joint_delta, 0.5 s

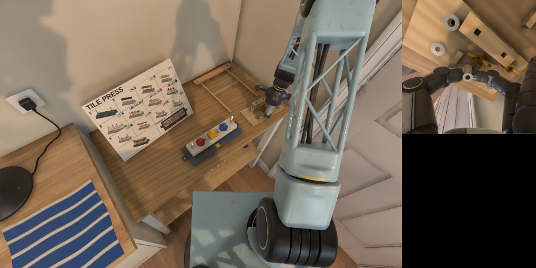R joints 4 42 -11 113 17 24 -5, 664 -135 826, 5 -2 -100, 92 -38 6, 12, tips 0 -21 157, 30 116 165, 0 14 159, -30 120 161. Torso joints 510. Base. Head 1 59. Camera 9 205 1646, 52 1 -85, 2 -100 0

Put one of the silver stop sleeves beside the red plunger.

R413409462576492516535488t500506498i500494504m500491497r500485510 B500500500 E500501
